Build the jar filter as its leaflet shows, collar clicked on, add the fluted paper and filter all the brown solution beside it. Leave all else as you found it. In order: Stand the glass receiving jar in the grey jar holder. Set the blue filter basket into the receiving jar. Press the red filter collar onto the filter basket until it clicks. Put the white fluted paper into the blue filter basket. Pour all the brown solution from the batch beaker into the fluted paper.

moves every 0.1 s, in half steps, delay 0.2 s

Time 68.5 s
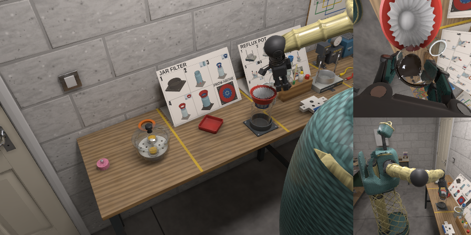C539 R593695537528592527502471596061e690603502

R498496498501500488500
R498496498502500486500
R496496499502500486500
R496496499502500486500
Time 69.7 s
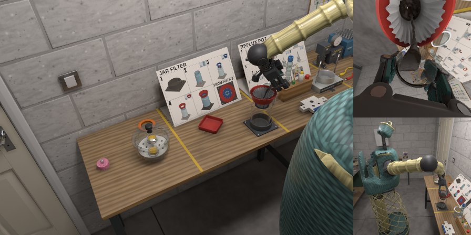C539 R592693537553579530493469595061e665588510

R496498497500500486500
R494498497500500486500
R492496497502500486500
R492496497502500488500
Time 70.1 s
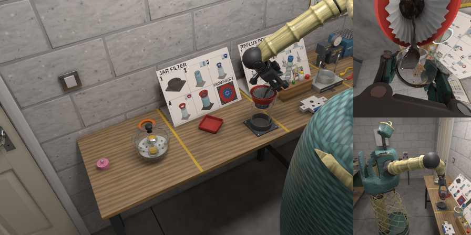C539 R591693537562572531490469594061e657585512

R492498497502500488500
R492498499502500486500
R492498499502500486500
R490496497502500484500e444482503
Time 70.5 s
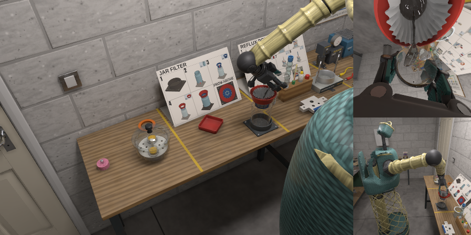C539 R590693536567567532487468594061e647583513

R490494497502500484500e429474499
R490492497502500482500e425472495
R492494497502500482500e427476495
R492494497502500484500e433482494
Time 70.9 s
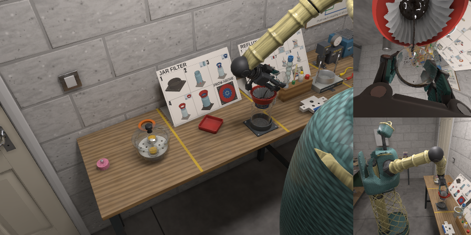C539 R588692536576556533483469593061e635579514

R494494499502500484500e433482492
R494494499502500486500e436482490
R494494499501500490500
hold
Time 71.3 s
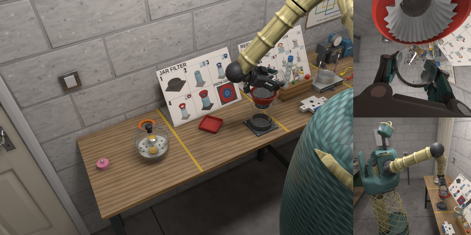C539 R587691536582546534479470593061e620575512

R502498498
hold
hold
hold
